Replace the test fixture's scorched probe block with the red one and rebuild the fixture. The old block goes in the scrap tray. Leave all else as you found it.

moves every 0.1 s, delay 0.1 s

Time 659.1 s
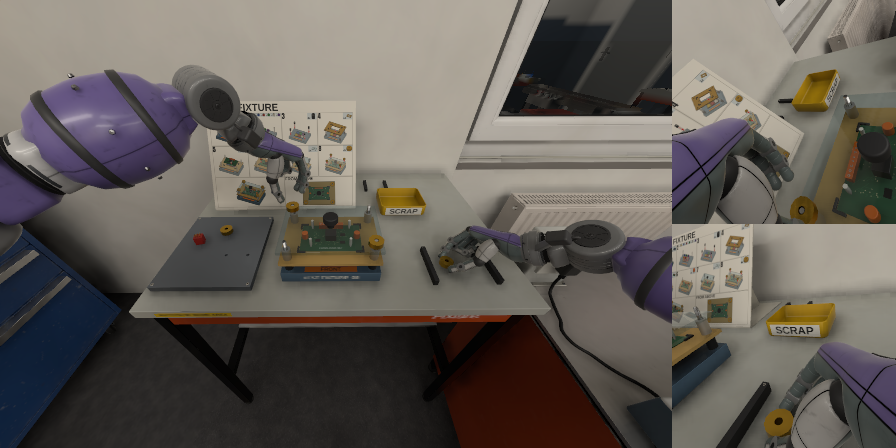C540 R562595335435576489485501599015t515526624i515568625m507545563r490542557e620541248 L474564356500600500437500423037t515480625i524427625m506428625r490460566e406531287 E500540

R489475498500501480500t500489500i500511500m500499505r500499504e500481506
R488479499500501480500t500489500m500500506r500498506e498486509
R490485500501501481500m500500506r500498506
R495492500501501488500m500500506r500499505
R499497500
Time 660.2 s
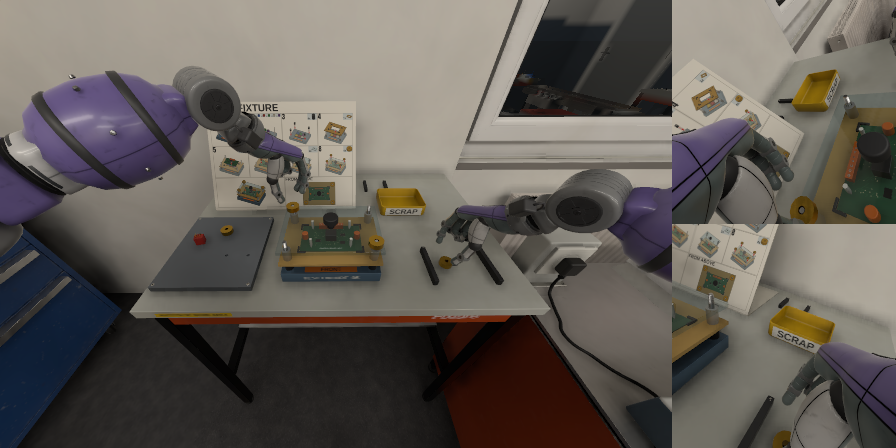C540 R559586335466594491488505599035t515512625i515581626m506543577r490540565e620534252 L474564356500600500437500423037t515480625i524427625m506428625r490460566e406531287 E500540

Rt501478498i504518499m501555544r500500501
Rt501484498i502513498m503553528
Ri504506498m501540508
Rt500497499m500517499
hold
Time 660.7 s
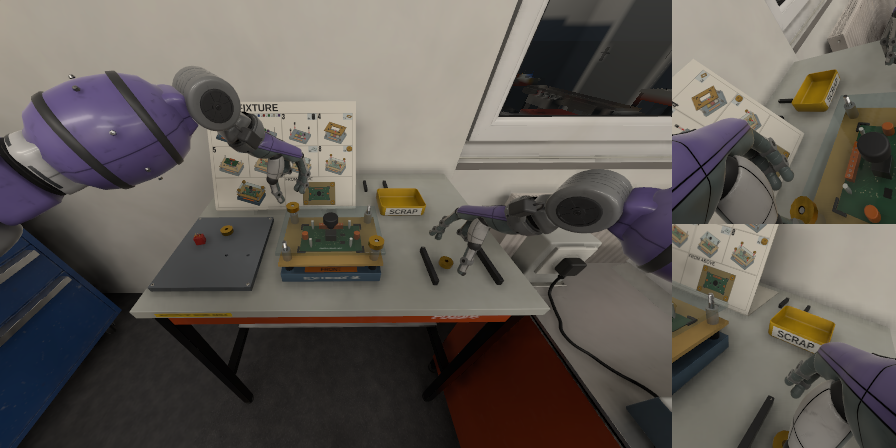C540 R559586335466594491488505599096t515488623i522604625m507601626r490540566e620534252 L474564356500600500437500423037t515480625i524427625m506428625r490460566e406531287 E500540

R500499500500501499500t500502501i501499500m500497500
R499492499499507496500t500508502i501494500m500489501
R496482499499514493500t500513501i501492499m500487500
R490468499499517492500t500514501m500488500
R483458498499518492500t500511500i500492499m500488500
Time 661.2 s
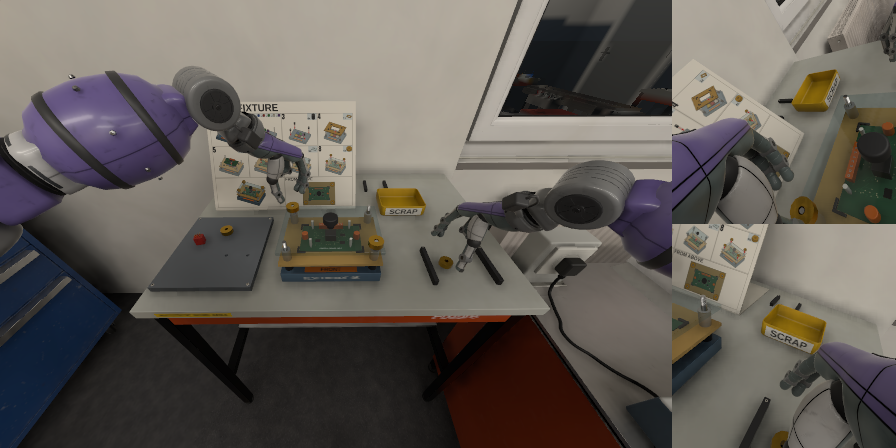C540 R558583335470595494498506600085t515495625i524595626m506595626r490540566e619533253 L474564356500600500437500423037t515480625i524427625m506428625r490460566e406531287 E500540

R470460495499518492500t499511500i500489500m500488500e482482534
R458468493498517491500t500511500i500487500m500488500
R448480492498517491500t500510500i500488500m500489500
R445491491498518491500t500510500i500495500m500495500
R446497491499517491500t500508500i500495500m500496500e442487554
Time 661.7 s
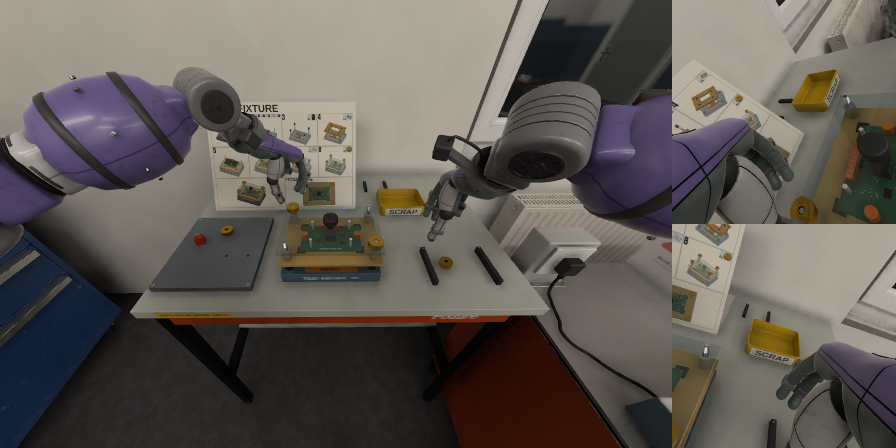C540 R541566332483599499532506595050t515513625i524579625m506577625r490540566e608526273 L474564356500600500437500423037t515480625i524427625m506428625r490460566e406531287 E500540

R448499491499517491500t500503500i500496500e437479547
R460500493498517492500t500499500i500499500m500499500e441473533 Le500501500
R474500496498516492500t500505499i499497500m500496499r500500499e452472520
R487500498499510495500t500501500i499500500m500499500e471484510
R495500499500504498500t500506499i500497500m500497500e489493503
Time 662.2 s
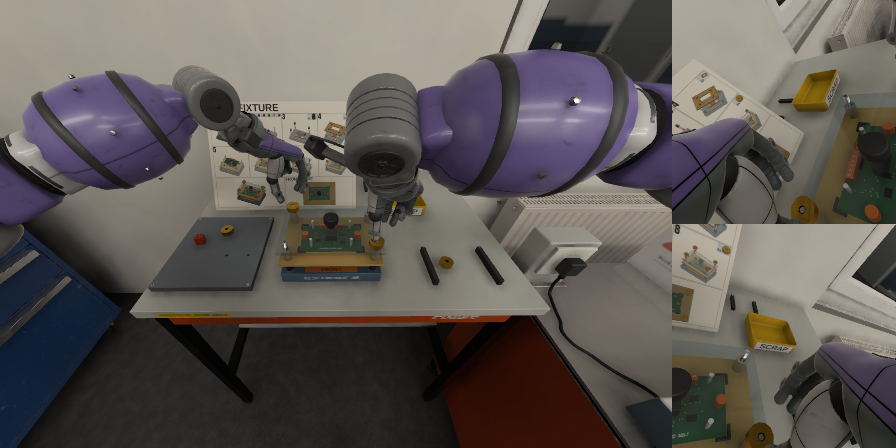C540 R518565328500600500562500579036t515521624i523573625m506572625r490540566e576513294 L474564356500600500437500423037t515480625i524427625m506428625r490460566e406531287 E500540

R500500500t500499500i501500500m500502500e499498500
Rr500500501e501501500
Ri500501500m500502500
hold
R500502500 L500502500
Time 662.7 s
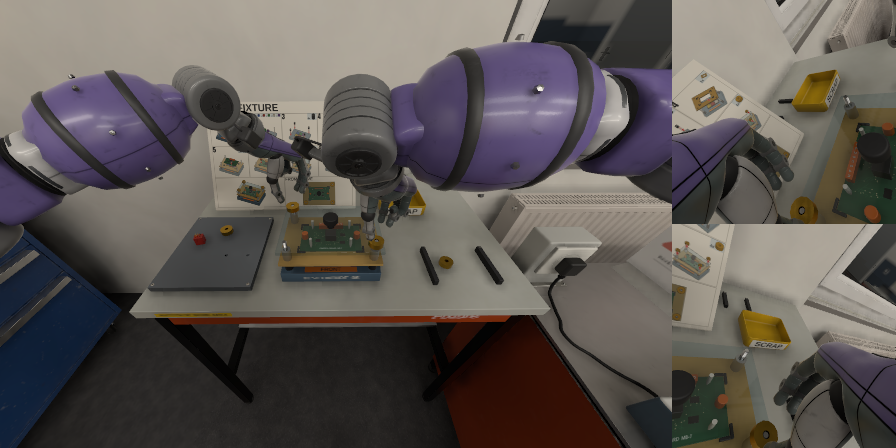C540 R518564328501600500563500577037t515521624i524573625m506573625r490540566e575513294 L474564356500600500437500423037t515480625i524427625m506428625r490460566e406531287 E500540

R500509500e501496499 L500509500
R500516500t500503500i500497500m500498500e499494499 L500516500t500496500i500501501m500502501
R500519500t500505500i500495500m500495500e499493499 L500520500t500494500i500503501m500504501
R500518500e498496500 L500519500t500494499i500504500m500505500
R500511500t500504500i500495500m500495500e498497500 L500512500t500494500i500506500m500506500
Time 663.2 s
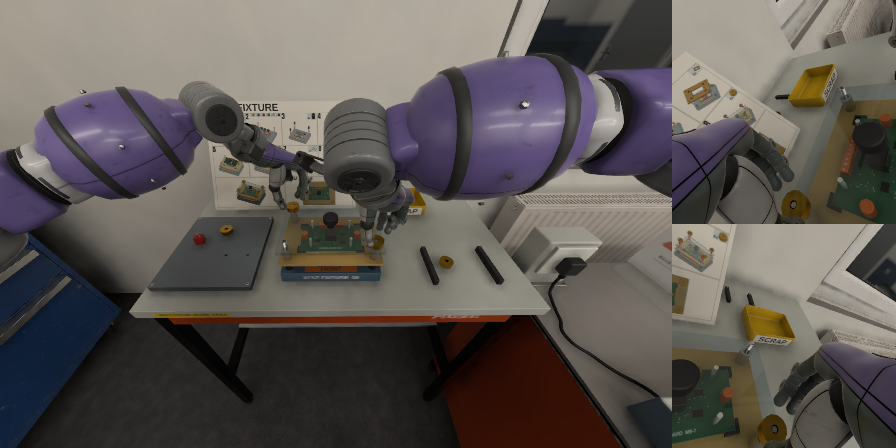C540 R518571328501600500563500578030t515524624i524569625m506570625r490540566e574511294 L474571356500600500437500423031t515475625i524429626m506430626r490460566e405534286 E500540

Rt500499500i500495500m500495500 L500504500500499500500t500497499i500503499m500502499
R500500500500498501500t500506498i500498499m500498499r500500499 L500500500500497500500t501489497i499506499m500505498r500499499
R501500500500492500500t501517495i499494498m500495497r500500497 L500500501500493500500t501480493i499508497m499508496r500500497
R500500500500477500500t503527491i498489496m500490495 L500500501500477500500t501484495i499506498m499507497
R500500500500461500500t503528490i498488496m499489495r500500497 L500499501500460500500t501483495i499506498m499508497r500500497e505491504
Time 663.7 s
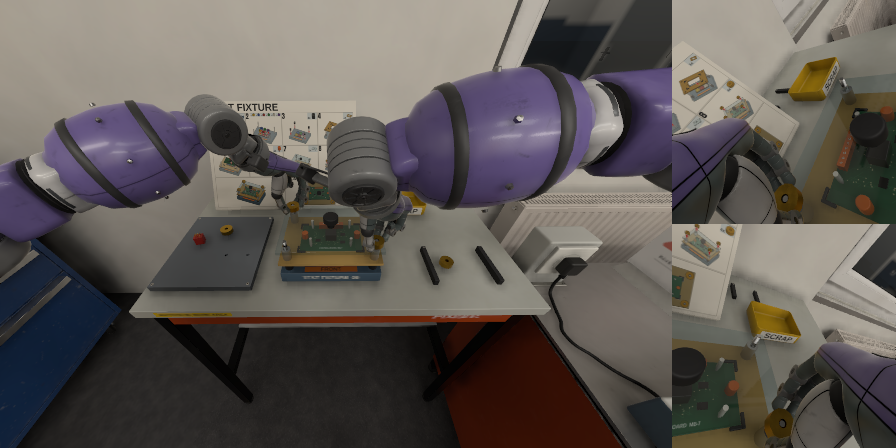C540 R518573328501600500556500583022t515528623i524565625m506565624r490540565e578510292 L474573356500600500444500417021t516471624i523435625m506434624r490460564e406534286 E500540

R501499501500451501500t503527490i498486496m499488496r500500497 L500499501500451501500t502480494i499508498m500510497r500500497
R501499501500446501500t502527490 L500499501500447501500t502478492i499510497m500511496
R501500501500444500500r500500497 L500499501500445500500t502475491i499511497m500512495r500500497
R500500501500449500500t501526491r500501497 L500499501501449500500e536495518
R500499501501468501500t500523492i499488496m501492497 L499499501501468501500t502474491i498512497m499513495r500499497
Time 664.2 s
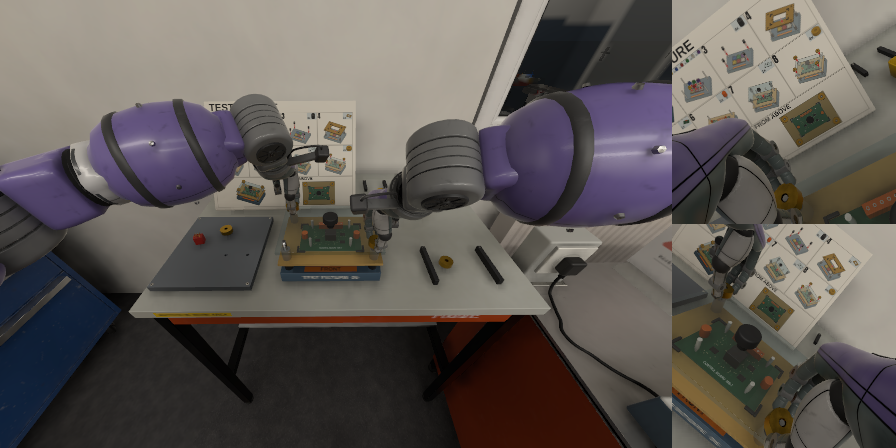C540 R518573328501600499477501597021t516529624i523565625m505564624r490540561e596515283 L474573356500600499523499403020t516470624i524435624m506434625r490460560e415532292 E500540

Rt500521493i499490497m501493497r500501497 L499499501500488501500t502476491i498511497
Rt499518495i499492498m500495498 L499499500500498500500t502478492i498509497m500511496r500499498
Rt499515496m500495498r500501498 Lt501481494i499507498m500509497r500499499
Rt499514496i499493498m500496498 Lt500484495i499506498m500507497
Rt499510497i500495499m500497499 Lt500489497i499504499m500505498
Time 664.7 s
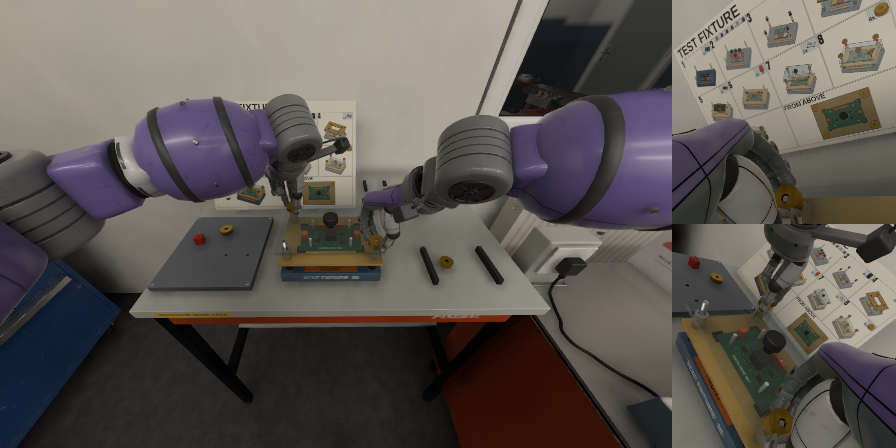C540 R518573328500600500451500587022t516528624i523565625m506564624r490542556e600517279 L474573356500600500550500413021t516471624i524435625m506434625r490458557e421531295 E500540

R500500501500503500500t500504499i500498499m500499499 L499500500500503500500t500496499i500502499m500502499
R500500501500506500500t500499500i500501500m499500500r500499501 L499500500500506500500t500501500i499500500m500500499
R500500500500509500500t500499500m500501500 L499500500499510500500i500499500m500499500
R500500500499512500500t500499500i500502500m500502500 L499500500499513500500t499501500i500498500m500498500
R500500500499513500500t500499500i500503500m500503500e493494505 L500500500500514499500t499501500i500498500m500497501
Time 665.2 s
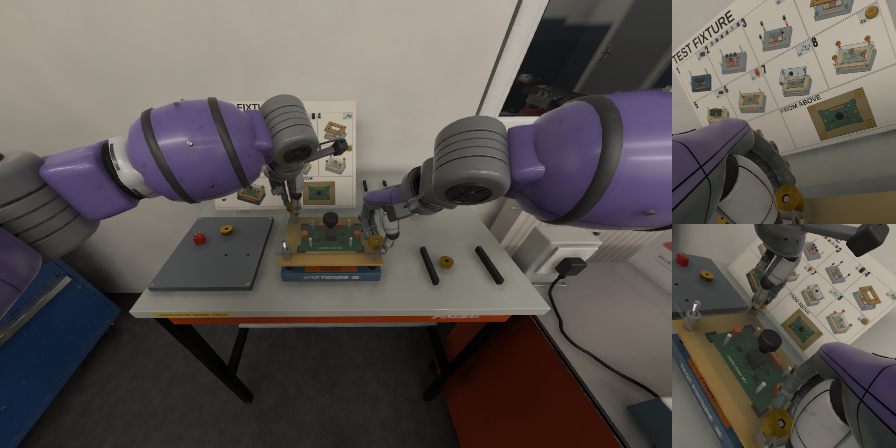C540 R518573328500600500460500592025t516525624i524566625m506565624r490541557e599516280 L474573356500600500541500409025t517473624i523434625m506433625r490458556e419531294 E500540

R500501502500513500500t500495500i500505500m500505500r500500501 L501501502500514499500t499505499i500495500m500495500r500501502
R506501512m500504501r500499505 L506501512500509500500t498505499i500496500r500501505
R510501523500503499500t500498500m501503501r500499506 L510502523t498504500r500502506
R503501530r500499506 L504501529r500501506
R490501528t500505500m500501500r500500504 L490501528r500500504
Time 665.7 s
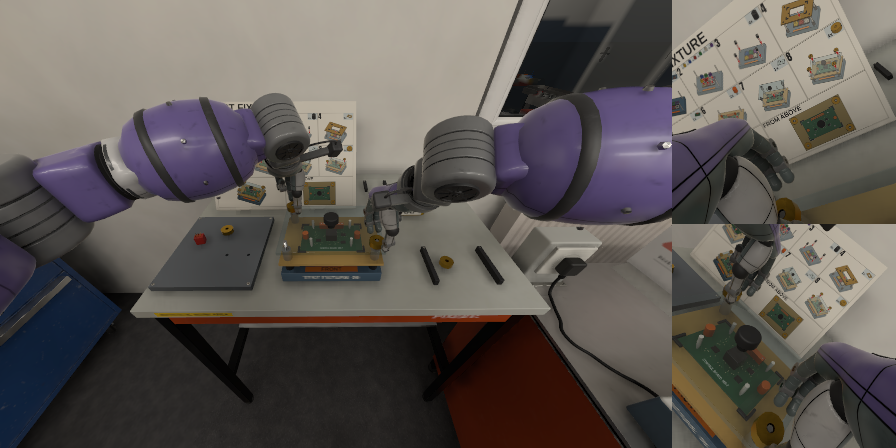C540 R520573333500600500474501596039t515517624i524571625m506570625r490540561e597516282 L476573361500600500527500404039t515483624i524429625m507428625r490460561e420532295 E500540

R477500515t501507500m500501500e480497514 L477501515t499493499i500499500r500500503e491497496
R473500498t503506500e482495512 L473501498t496493499
R482500481t503503500r500500501e491496505 L481500481t494497500r500500501
R496499472t502500500 L495501472t494501500
R512500475t501496500 L512500475t498503501
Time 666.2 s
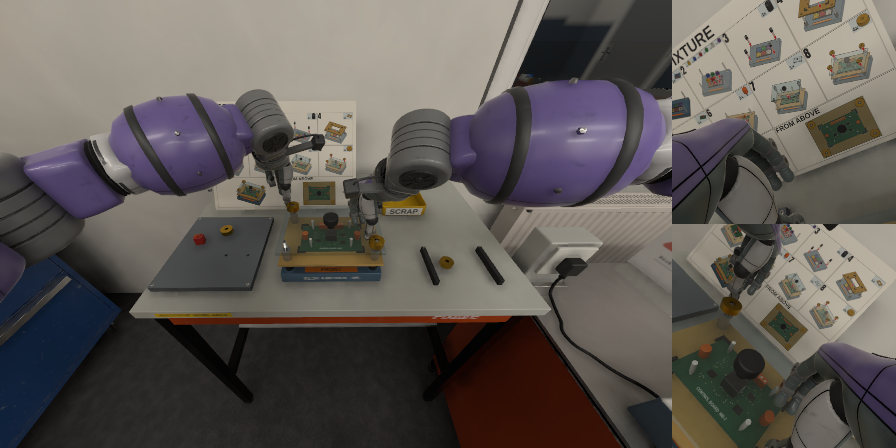C540 R512573337501600500474501596030t515527624i524571625m506572625r490540565e590514287 L468573365500600500527500404031t515475623i524428625m507428625r490460566e416531293 E500540

R522500485t498494500 L523500484t500504501
R524501502t495493501 L525500501t502504501
R520501518t493495500 L520500517t505502501
R507501528t493501500 L506500528t507499500
R491501529t495506499e486497511 L491501529t507493500
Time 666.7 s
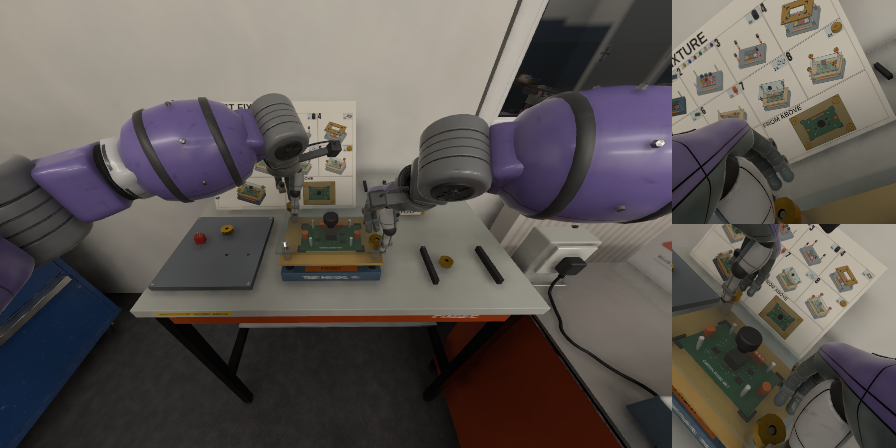C540 R520573333501600500474500597042t517515625i524571625m506572625r490540566e597516282 L476573361500600500526500404042t510485625i524428625m507428625r490460566e420532295 E500540

R477500515t499506500 L477501516t503491499
R473499498 L472500499t499492499e478498490
R483500481t505502500 L482500482t497496499
R497500472t505499500 L495500472t495501500
R512501475t503495501 L512501474t496504501
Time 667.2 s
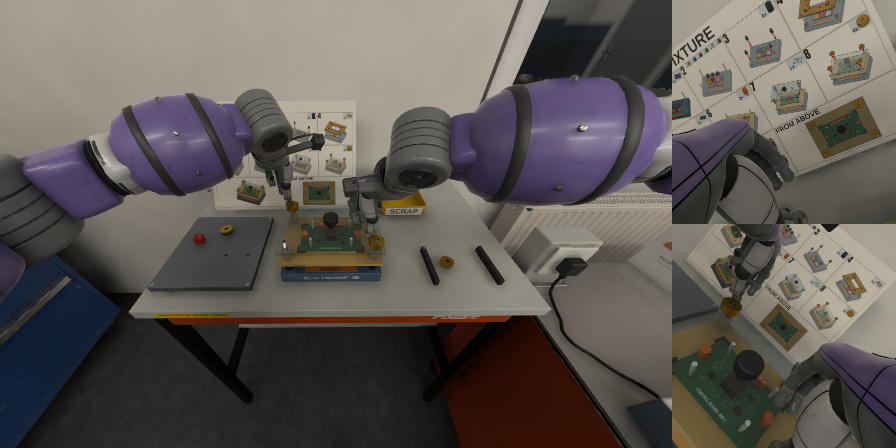C540 R512573335501600500473500596028t514528623i524571625m506572625r490540566e591514286 L468573364500600501527501404027t517470623i524428625m507428625r490460566e414531291 E500540

R523501484t500491501 L524501484t499508502
R525501501t497491501 L526501501t501509502
R521501517t493494500e510500492 L521500517t507506501
R507501528t493500500 L506500527t508500500
R492500529t494505500 L491500529t507495499
